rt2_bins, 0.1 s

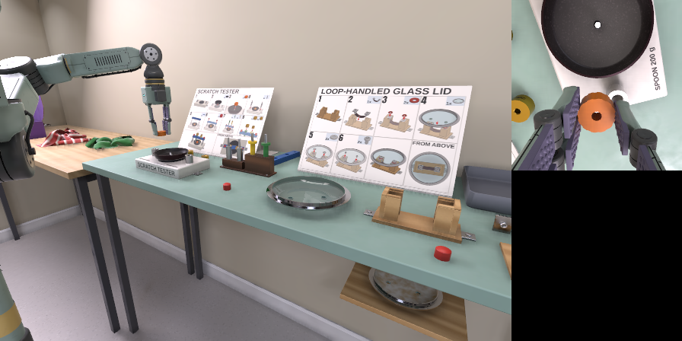R 698 -19 129, 0 0 -100, -86 50 0, 29. Base. Camera -68 -664 274, 89 33 -31, 34 -94 -2

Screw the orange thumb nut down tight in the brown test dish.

0 122 117 125 128 127 143 210 128 128 128
